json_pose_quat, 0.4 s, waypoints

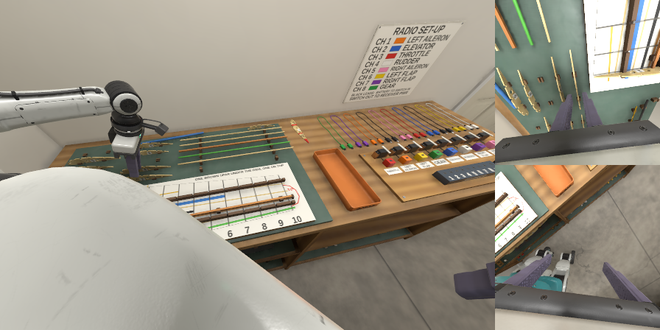R 297 -225 269, 0 0 -100, 0 -100 0, 128. L 216 560 72, -25 24 -94, -70 -72 0, 25. Base. Head 34 49. Camera 135 44 503, 55 37 -75, 56 -83 0
{"right": {"position": [0.297, -0.225, 0.269], "rotation": [0.001, -1.000, 0.000, 0.001], "gripper": 0.128}, "left": {"position": [0.216, 0.560, 0.072], "rotation": [0.064, -0.913, 0.369, 0.164], "gripper": 0.025}, "base": [0.000, 0.000, 0.000], "head": [0.598, 0.849]}

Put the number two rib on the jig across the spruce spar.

{"left": {"position": [0.217, 0.559, 0.032], "rotation": [0.065, -0.913, 0.369, 0.163]}}
